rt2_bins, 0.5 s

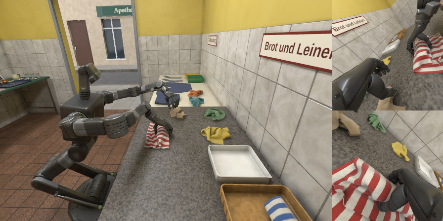R 553 -64 20, 3 0 -100, 100 0 3, 75, tips 15 2 124, 21 92 126, 4 92 125, -13 92 122, -28 93 108. L 627 168 106, 21 -36 -91, -45 79 -41, 50, tips 15 -14 125, 21 -79 125, 4 -79 125, -13 -80 122, -28 -81 109. Base. Camera 564 -1005 604, 1 91 -41, 100 -3 -3

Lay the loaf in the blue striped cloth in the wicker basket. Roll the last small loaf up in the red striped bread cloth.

0 127 128 128 128 128 128 82 128 131 128 128 126 128 128 124 129 128 124 128 128 124 129 128 128 128 128 128 128 121 128 128 128 128 128 128 128 128 128 128 128 128 128 128 128 128 128 128
